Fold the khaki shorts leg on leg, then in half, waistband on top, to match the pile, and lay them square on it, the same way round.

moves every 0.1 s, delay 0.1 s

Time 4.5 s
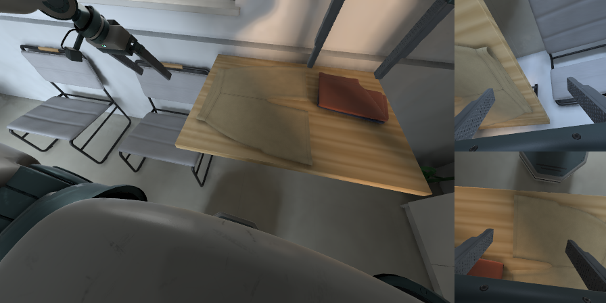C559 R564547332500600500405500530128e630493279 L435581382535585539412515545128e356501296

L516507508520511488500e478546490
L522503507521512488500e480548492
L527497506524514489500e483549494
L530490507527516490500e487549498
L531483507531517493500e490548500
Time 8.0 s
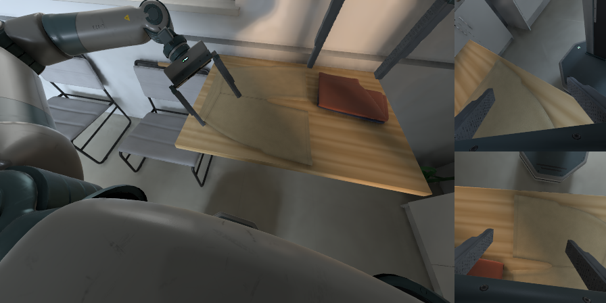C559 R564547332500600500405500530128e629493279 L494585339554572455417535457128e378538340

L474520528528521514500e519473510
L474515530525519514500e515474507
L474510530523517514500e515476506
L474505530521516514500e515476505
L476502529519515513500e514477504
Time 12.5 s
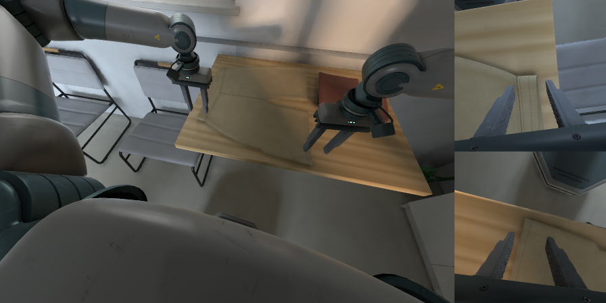C559 R574608316500600500401500512055e647525276 L471612368500600500402500522055e390527346

R500526497501497500500e501517504 L500511499
R500521499501497500500e500514504 L500509499
R500516499 L500507499
R500511499500499500500 L500504499
hold
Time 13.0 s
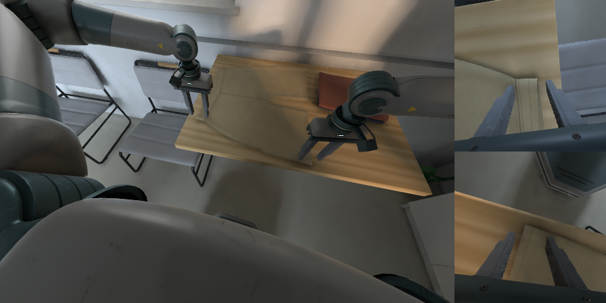C559 R574618316500600500400500509055e647532277 L471617368500600500402500522055e391528347

hold
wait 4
R500498498
hold
hold
hold
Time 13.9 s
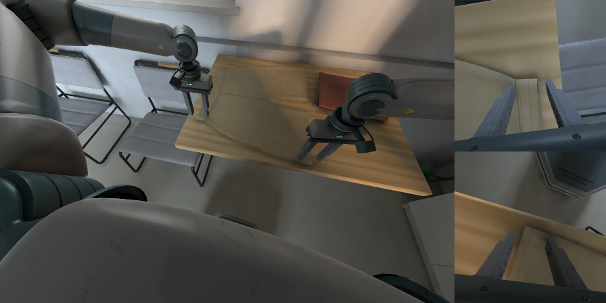C559 R574619315500600500400500508055e647533277 L471618368500600500402500522055e391529347

hold
R500500500 L500500499
R500502500 L501502499
R500503500500499501500 L501503498
R500504499 L501503498
R500503499 L500503498
R500503499 L500503499
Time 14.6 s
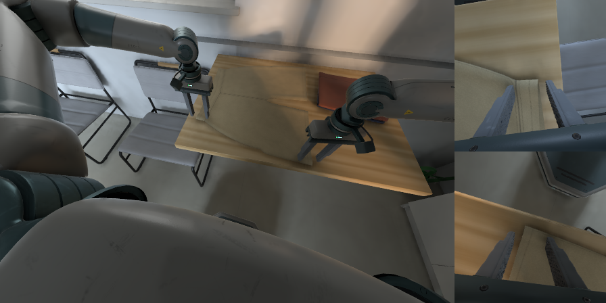C559 R574620316499600500400499507055e648534277 L471619368500600500402500522055e391529347

R500502499 L500503499
R500502499 L500502500
R500502499 L500502499
R500503499 L500502499
R500503499 L500502499
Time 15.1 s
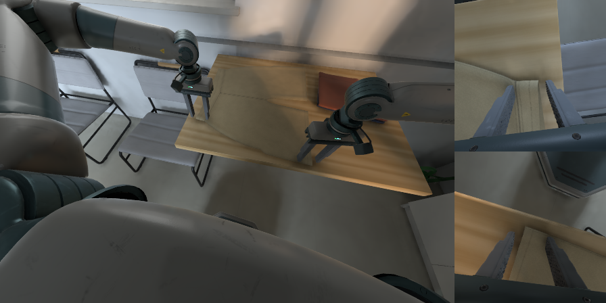C559 R574621316499600500400499507055e648534277 L471620368500600500402500522055e392530347

L500502499
R499502499 L500503499
R499502499 L500503499
R500503499 L500503499
R500503499
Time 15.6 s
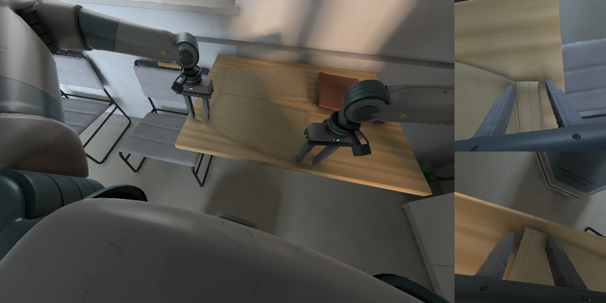C559 R574623316499600500400499507055e648535278 L471622368500600500402500522055e392531347

L500501499
hold
L500501500
R500501499 L500502500
L500503499
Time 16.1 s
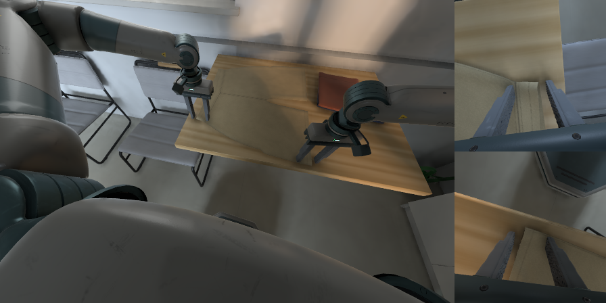C559 R574623316499600500400499507055e648536278 L471623368500600500402500522055e392531348

R500502499
hold
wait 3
R500502499500500499496 L500502499500499501496
R499502499 L501502499
R498502499500500499495 L502501499500500501493
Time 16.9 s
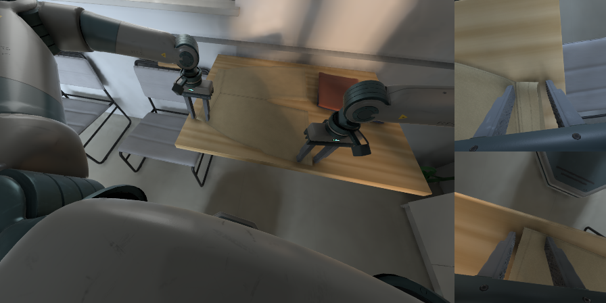C559 R574623316499600500400499507051e648536278 L472623368501600500402500522051e392532348

R497502500 L502502498
R497502499499500499495 L502502498500500500495
R496502499 L503502498
R497502499499500499495 L503502498500500501495
R497502499 L503501498500500501500
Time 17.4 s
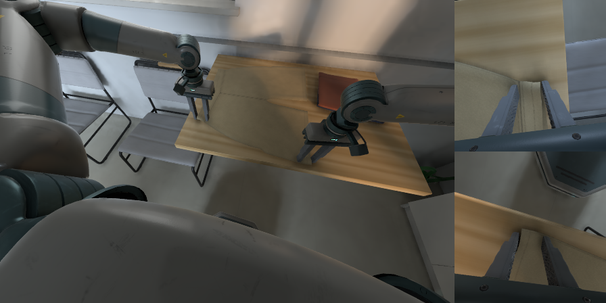C559 R573623316499600500400499507041e647536279 L472623368501600500402501522041e393532348

R497502499500500500496 L503502498500500501496
R497502499 L503502498
R496502499500500500496 L503502498500500500495
R496502499 L503502498
R496502499500500499495 L503502498500500500496
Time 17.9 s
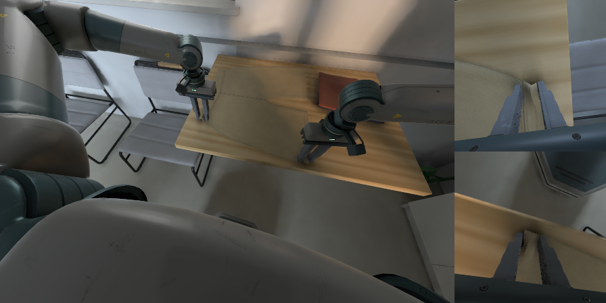C559 R571623316499600500400499508028e646536280 L474623368500600500402500522027e394532349

L503502498
R497502499500500500495 L503502498500500501495
R497502499 L503502498
R497502499499500500496 L503502498500500501495
R496502499 L503502498
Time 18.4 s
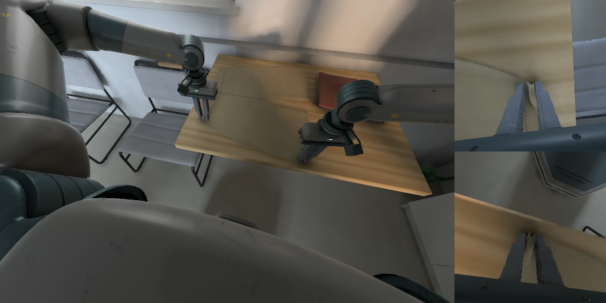C559 R570623316499600501400499508018e645536281 L475623367500600501402500522018e395531350

R496502499499500499495 L503502498500500500496
R496502499500500500500 L503502498
R497502499500500500497 L503502498500500500496
R497502499 L503502498
R497502499
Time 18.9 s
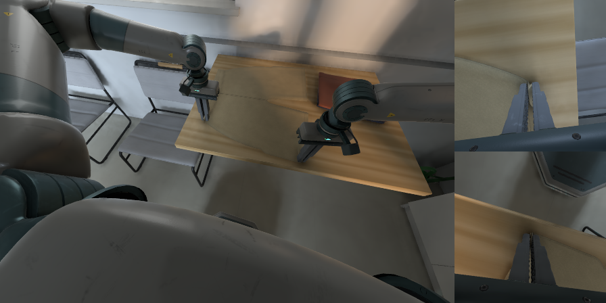C559 R569623317500600500400500508004e644536283 L477622367500600501402500522008e397531350

hold
L501502499
hold
hold
hold
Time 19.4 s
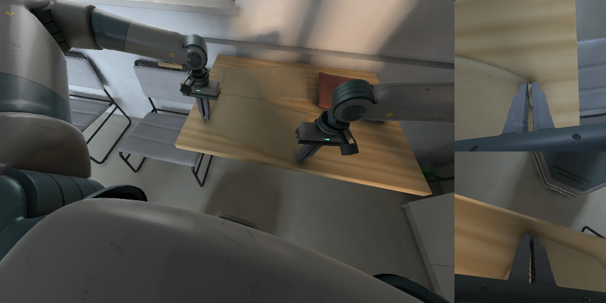C559 R568623317500600500400500508004e644536284 L477622367500600501402500522007e397531351

hold
L500502498
hold
hold
hold
hold
hold
hold
R500503499
hold
R500502499
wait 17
R500503499
hold
R500502499
L500502499
hold
hold
hold
hold
hold
hold
hold
hold
hold
hold
hold
R500503499
hold
R500502499
hold
hold
hold
hold
hold
hold
R500498499500504502500 L500501499499497498500
R500494500500508504500 L500499499498493495500
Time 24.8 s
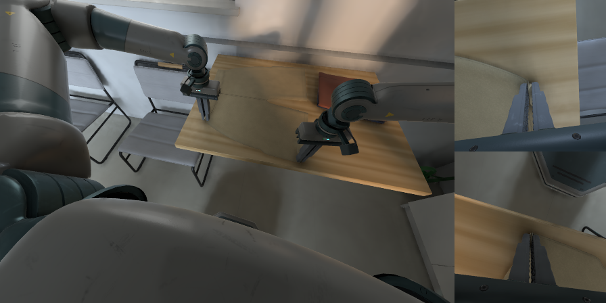C559 R568623317499600500400499509004e644536283 L477622367500600501402500521007e397531351

R500489501501511506500 L500496499497490493500
R499484502501512508500 L501494500497489491500
R499481503501513509500 L501492500498488491500
R500479504501514509500 L501490500498487491495
R500477505501514509500 L502489501497487491500
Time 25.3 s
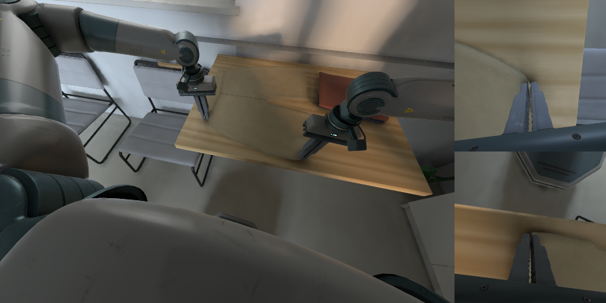C559 R568617318488599502404488526004e649535276 L478620367512599498401512505004e390533347

R501475505500514510500 L501488501496487491500
R500474507500514511500 L502487502496487490500
R501473508500515511500 L501486502496486490500
R501472509499515511500e508493482 L502486503496486490500
R501470510499515511500e507492483 L502485503495486490500
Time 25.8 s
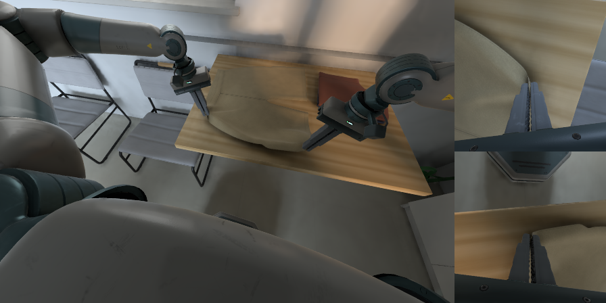C559 R568606321475597506415475546004e654534267 L478615368526596496404525485004e382535342

R501469512499515511500e506494485 L502485504494486491500
R501469513498515511500 L502485504494486491500
R502469515498515511500 L502485505494486491500
R503469516497515511500 L502485505493486490500
R504469517497515511500 L502484506493486490500
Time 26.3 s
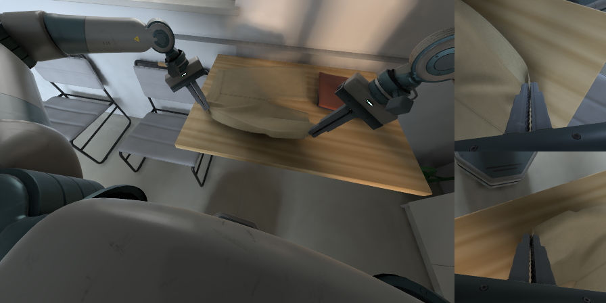C559 R568593327461592511432464564004e656532261 L479609370540591494414535463004e376536338

R504470518497515511500 L502484507492486491500
R504470519497515511500 L502484507492487491500e493501494
R504471520496514512500 L502485507492487492500
R505471522496514512500 L502485508492487491500
R505473522496514512500 L502485507491487492500
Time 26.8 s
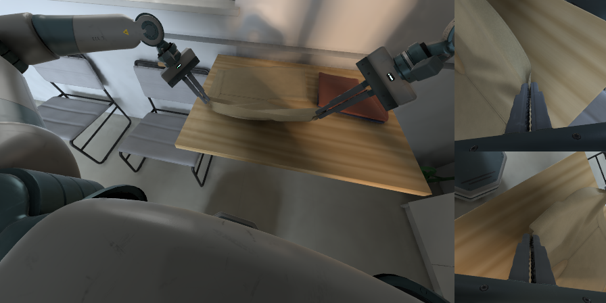C559 R570581336449585515454458578004e657531259 L480603374553585493428540443004e372538334

R505475523495515511500e499496501 L502486508490487492500
R505476523495515511500 L502486508490487492500
R505477523495514511500 L502487508490487493500
R505478523495514511500 L502487508490487493500
R505480522494513511500 L502488508489487494500
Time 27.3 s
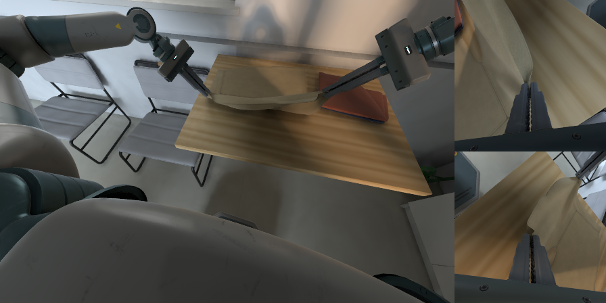C559 R573571346440577521479459589004e657530259 L481597377563577492445537425004e370539332

R505482522493513510500 L502489508489487494500
R505484522493513510500 L502490508489488494500
R505485521493514510500 L502490508489488494500
R504486519493514510500 L502491507488488494500
R504488518493513510500 L502491507488488495500
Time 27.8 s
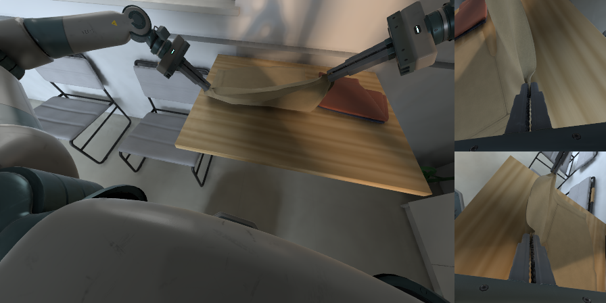C559 R575564356433570525502468595004e655530262 L482593381571570491463527411004e369540332

R504490516492513510500 L501493506488489496500
R504491515492513509500 L501493506488489496500e501499501
R504492513491513509500 L501494504488489497500
R503493511492512508500 L501495503488489497500
R502496506494508506500 L501496502492492498500
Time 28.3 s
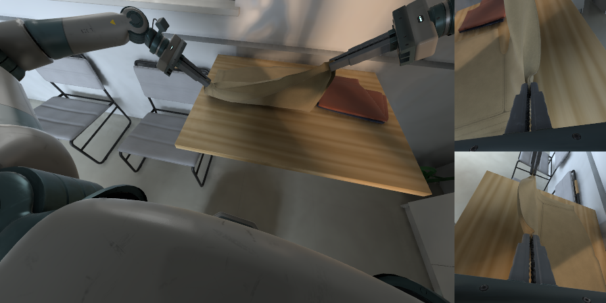C559 R576561362429564530524482595004e655531264 L483591384576564491479512403004e369541331

hold
hold
hold
hold
hold
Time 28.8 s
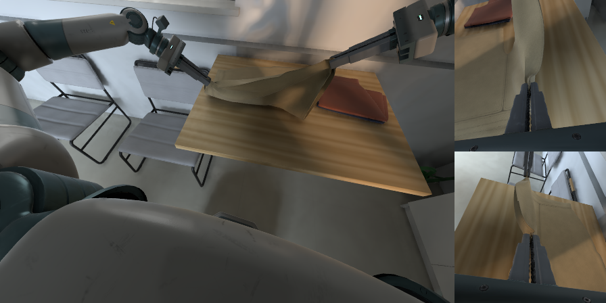C559 R576561363428563530527485595004e655531264 L483591384577563492483509402004e369541331

hold
hold
hold
hold
hold
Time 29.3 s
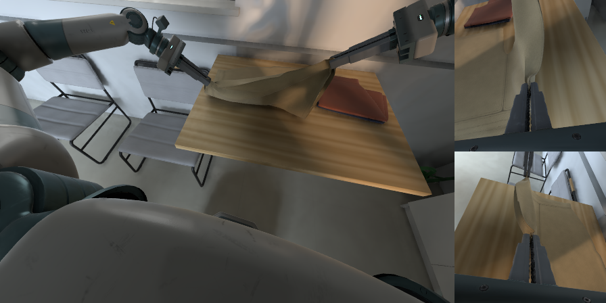C559 R576561363428563531527485595004e655531264 L483591384577563492482509402004e369541331

hold
hold
hold
hold
hold
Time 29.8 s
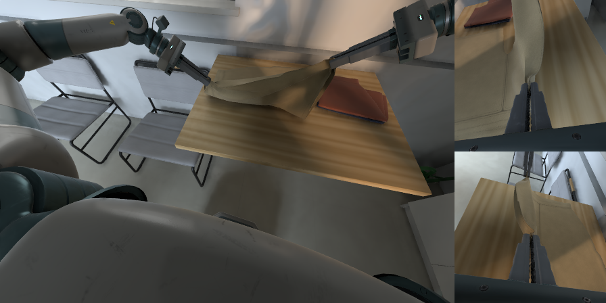C559 R576561363428563531527485595004e655531264 L483591384577563492482509402004e369541331

hold
hold
hold
hold
hold
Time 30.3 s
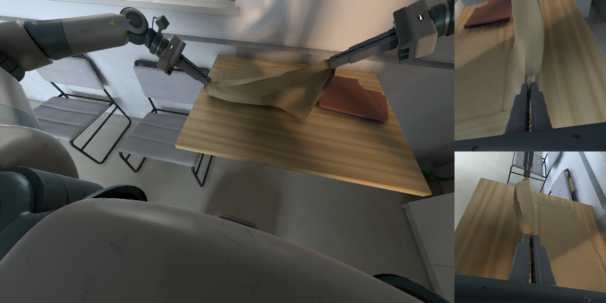C559 R576561363428563531527485595004e655531264 L483591384577563492482509402004e369541331

hold
B504500500
B513501500
B524502500
B534503500
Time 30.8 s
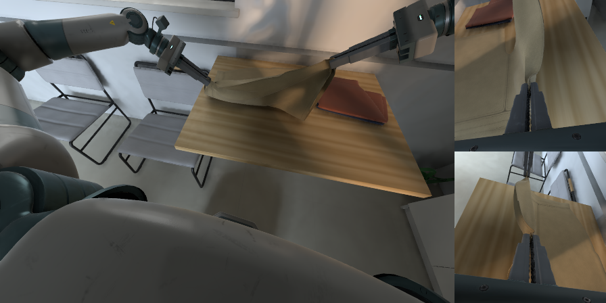C559 R576560364428563531527484595004e655531265 L483590385577563492483509402004e369541333

B542503500
B549504500
B553504500
L499498498 B555504500
B555504501
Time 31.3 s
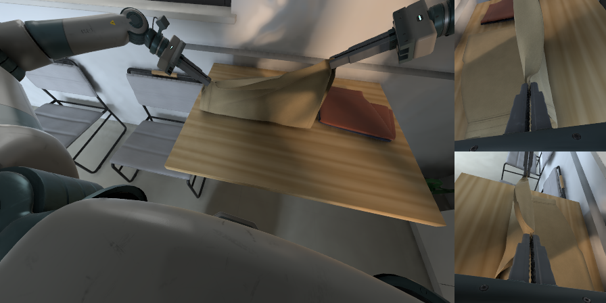C559 R576561363428563531527485595004e655531264 L483591384577563492482509402004e369541332

B553504501
B548504500
R500498498 B540503500
B531502500
B521501500
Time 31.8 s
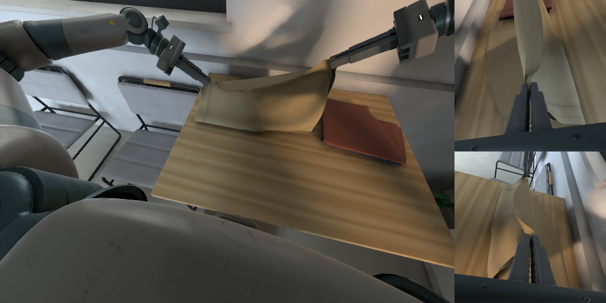C559 R576561363428563530527485595004e655531263 L483591383577563491482508402004e368541330

B510501500
hold
hold
hold
hold
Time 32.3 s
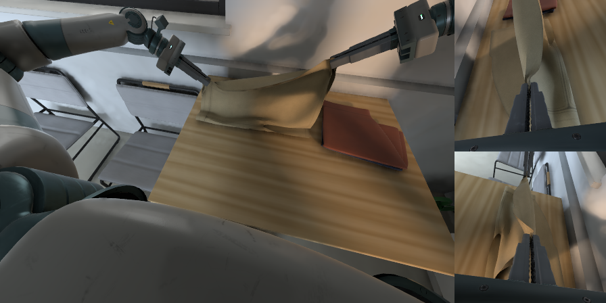C559 R576560363428563531527485595004e655531264 L483590384577563492482509402004e369541332

hold
hold
hold
R500499498
L500499499
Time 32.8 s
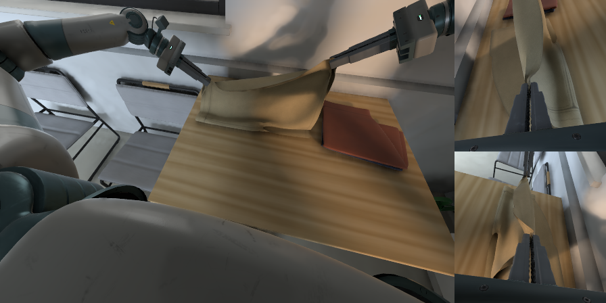C559 R576561363428563530527485595004e655531264 L483591384577563492482509402004e369541331

hold
R500499499
hold
hold
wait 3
R501500502496505503500 L500500500495496501500
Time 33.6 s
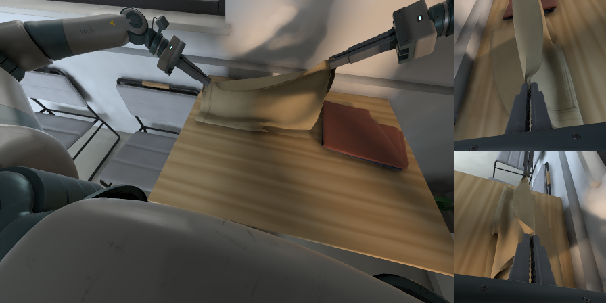C559 R576561363428563531527485595004e655531264 L483591384577563492482509402004e369541331

R502502505491509506500 L500501501490492501500
R503504508488513508500 L501502502486489502500
R503505510487514508500 L501503503484488502500
R503505512487514508500 L501503504484488502500
R503506514487514508500 L501503504484488502500
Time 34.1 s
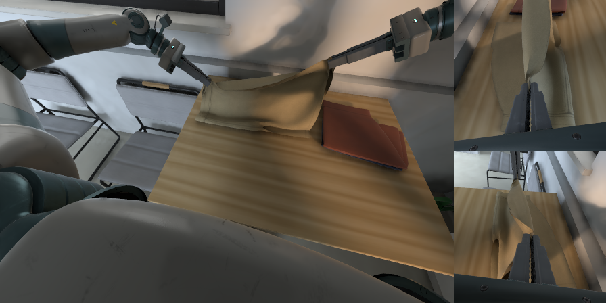C559 R577563366427561533541501591004e654532264 L483592385577563491495492400004e370540332

R504508516487514509500 L501504505485488502500
R505509517487515509500 L501505505485488502500
R505511519487515509500 L501506506485488502500
R505512519486515508500 L501506506485488502500
R505514520487514508500 L502507506484488502500
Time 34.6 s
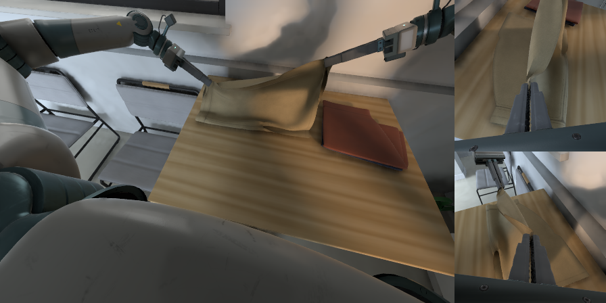C559 R579567374427558536558524578004e653533268 L484594388577563490512470405004e372540334

R505515521487514508500 L502508507484488502500e511496509
R506517521487514508500e492503515 L502508507484488502500e511497509
R506518522487515508500 L502507507485488502500
R506518522487515508500 L501508507485487503500
R505520521487515508500 L501509507485488503500
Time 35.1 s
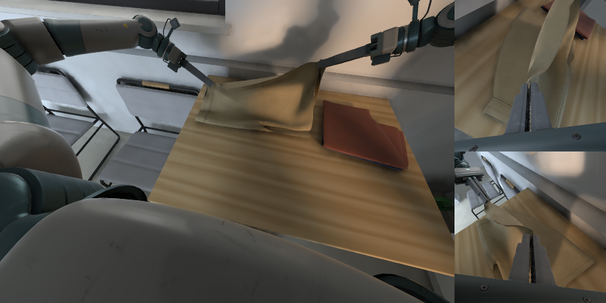C559 R581575384428557540568548555004e650535274 L485599391577563489531448420003e376539337

R506521521487515508500 L501510507485488502500
R506523520487514509500 L501510508485488502500
R506523520487514509500 L501510507485488502500
R505524519487514508500 L502510507485488502500
R504525518487515508500 L502510506484488502500
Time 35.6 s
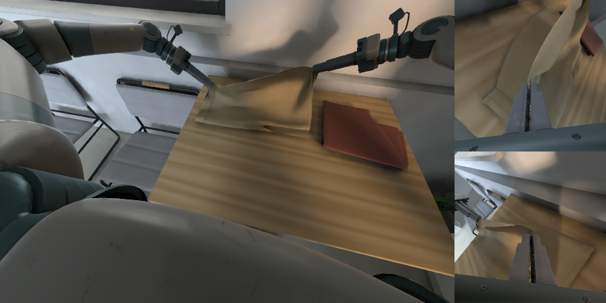C559 R583584393429556543570564532004e647538279 L485603395577563488544435438003e378540339

R505526517487515508500 L501511506484487502500
R504526516487515508500 L501511505484487502500
R504527515487514508500 L501511505485488502500
R504526514487514508500 L501510505485488502500
R503526512487514508500 L501510505485488502500
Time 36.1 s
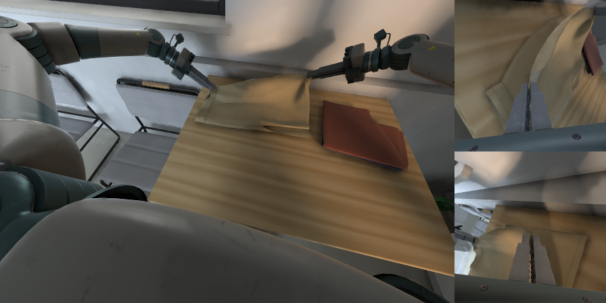C559 R585596401432556547564576501004e642543286 L486608398577562487555424467003e382541342

R504526510487515508500 L501510504485488502500e511501508
R503525509488514508500 L501509503485489502500e511499507
R503523508491510506500e490510513 L501509503490492502500
R503523507 L500508503
R502521507 L501508502
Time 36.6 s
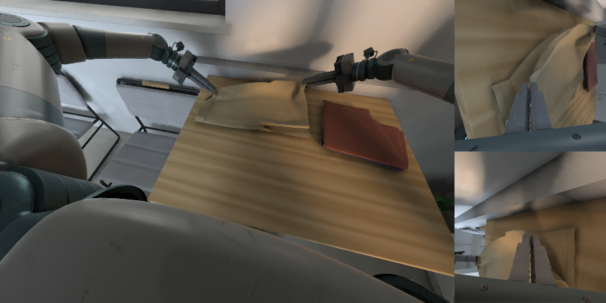C559 R587607405434557549555581479004e639547289 L486613400578562487561421489003e385541344

R501520505 L500508502
R501517504 L501507501499500500500
R501516503 L500506501
R501513502 L501505500
R501511501 L500503500
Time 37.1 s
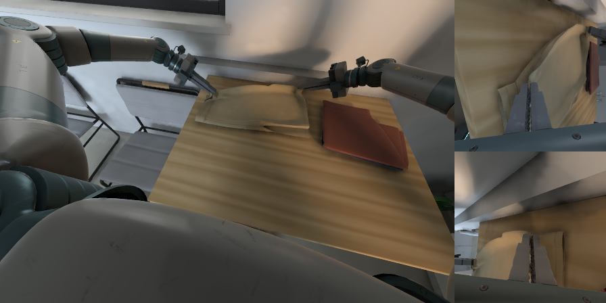C559 R587615407435557549555581478004e637552292 L486616401578562486561421490003e386542345

R501507500 L500501500
L500500500
hold
hold
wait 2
R499494496504497497500 L500496497504503499500
